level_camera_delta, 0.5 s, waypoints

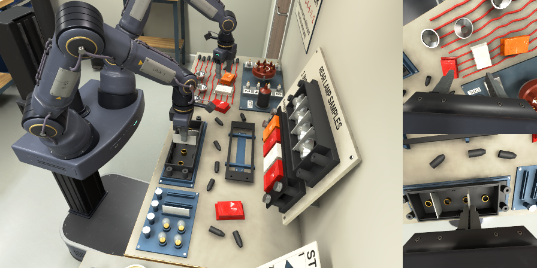R -44 665 718, 0 100 -1, -16 -1 -99, 1. L 111 640 1115, 0 100 0, 62 0 78, 68. Base. Camera 773, 1 67 74, 100 -2 0

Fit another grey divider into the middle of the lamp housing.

R502521543500499500499 L501500500500499501500 B500500500
